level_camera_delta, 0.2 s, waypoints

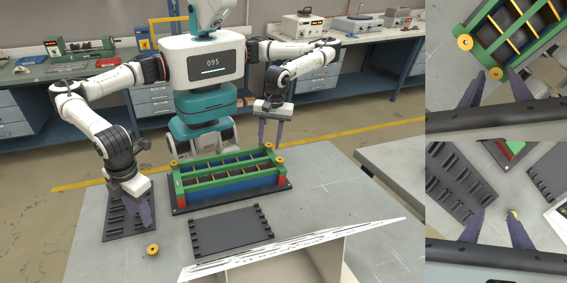R -226 544 407, 0 100 1, 81 0 -59, 50. L 190 534 712, 0 100 0, -94 0 34, 50. Base. Camera 1464, -3 59 81, 100 4 0

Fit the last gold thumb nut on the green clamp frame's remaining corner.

R519529469499512500500 L503472501500498500500 B500500500
